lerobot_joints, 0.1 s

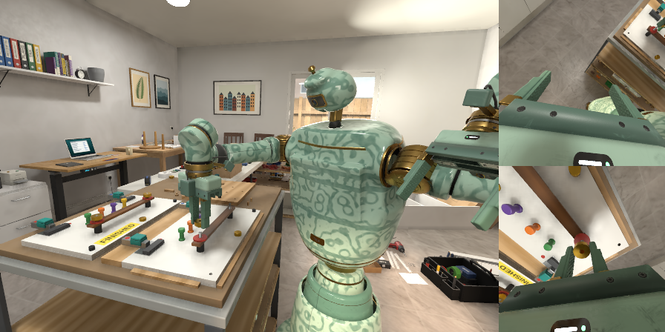R joints 98 10 -68 74 133 -140 -80, 572 -46 117, 0 -1 -100, -26 96 0, 29. L joints 149 100 -89 134 146 -115 55, 369 372 254, 54 -22 -81, -38 -92 -1, 110. Torso joints 227. Base. Camera 809 489 376, -57 -80 -20, -81 58 2
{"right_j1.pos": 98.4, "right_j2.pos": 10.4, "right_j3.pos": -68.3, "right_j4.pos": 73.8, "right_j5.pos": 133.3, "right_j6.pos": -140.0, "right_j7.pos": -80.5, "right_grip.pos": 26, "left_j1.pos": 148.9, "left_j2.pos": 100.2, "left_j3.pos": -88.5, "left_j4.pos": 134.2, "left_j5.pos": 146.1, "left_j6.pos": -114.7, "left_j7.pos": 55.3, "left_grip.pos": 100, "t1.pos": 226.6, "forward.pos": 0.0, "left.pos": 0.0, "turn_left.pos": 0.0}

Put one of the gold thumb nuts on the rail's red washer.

{"right_j1.pos": 97.0, "right_j2.pos": 10.6, "right_j3.pos": -67.4, "right_j4.pos": 74.4, "right_j5.pos": 131.4, "right_j6.pos": -139.2, "right_j7.pos": -81.3, "right_grip.pos": 0, "left_j1.pos": 148.9, "left_j2.pos": 100.1, "left_j3.pos": -88.6, "left_j4.pos": 134.1, "left_j5.pos": 146.0, "left_j6.pos": -114.7, "left_j7.pos": 55.3, "left_grip.pos": 100, "t1.pos": 226.6, "forward.pos": 0.0, "left.pos": 0.1, "turn_left.pos": 0.0}
